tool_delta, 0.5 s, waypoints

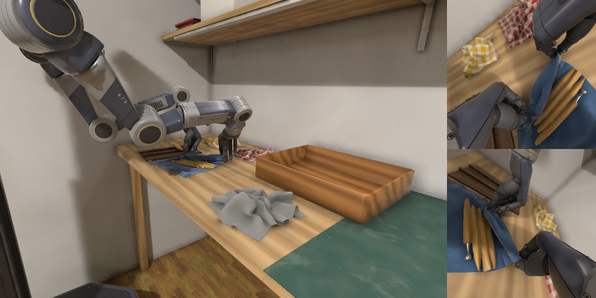R 5 285 895, -1 100 3, -27 -3 96, 0, tips 15 41 125, 21 51 126, 5 49 125, -13 46 122, -28 49 109. L -146 281 947, -30 90 -31, -63 -43 -65, 1, tips 15 -38 125, 21 -53 126, 4 -56 126, -13 -56 121, -28 -57 109. Base. Camera 1070, 0 27 96, 100 -1 0

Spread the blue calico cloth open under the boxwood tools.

R500500500t506538480i498477489m500491495r500501500l500500500 L500502500505500500499t501488497i500508497m501507499r500510500l500508500 B500500500
